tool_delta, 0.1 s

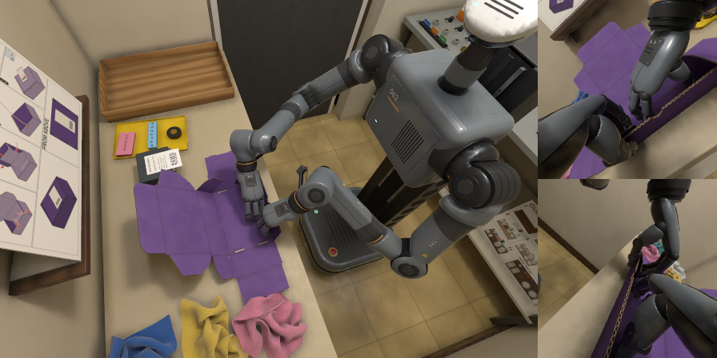R -23 841 381, -10 99 -6, 29 -3 -96, 96, tips 17 -14 121, 29 106 123, 6 109 124, -18 107 121. L 37 807 299, -5 100 -2, 95 5 31, 16, tips 16 -31 122, 25 -64 123, 6 -64 123, -14 -65 121. Base. Camera 857, 3 87 49, 100 -4 0

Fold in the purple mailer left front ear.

R503499509501502499494t502508502i500499501m500496501r500500500 L488492470500500500504t500502500i500498500m500498500r500497500 B500500500
